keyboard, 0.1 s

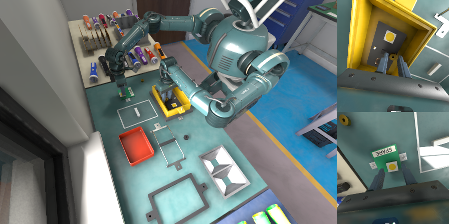R -215 637 616, -1 100 1, 38 1 -93, 47. L 24 639 571, 0 100 0, -80 -1 -60, 26. Base. Camera 690, 4 80 60, 100 -5 0

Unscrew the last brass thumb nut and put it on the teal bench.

L> f1 e11
